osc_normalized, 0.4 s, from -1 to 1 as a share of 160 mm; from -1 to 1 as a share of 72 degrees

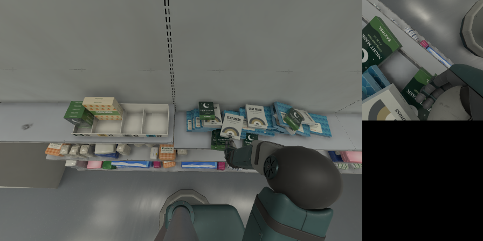R 223 515 122, 14 93 -35, 8 -36 -93, 35, tips 15 22 125, 21 72 126, 4 72 125. Base. Head 90 62. Camera -60 238 890, 0 47 -88, 100 0 0

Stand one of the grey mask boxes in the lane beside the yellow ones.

[0.079, 0.210, -0.003, 0.005, -0.003, 0.004, 0.26, 0.000, 0.000, 0.000, 0.000, 0.000, 0.000, 0.000, 0.000, 0.000, 0.000, 0.000, 0.000, 0.000, 0.000]
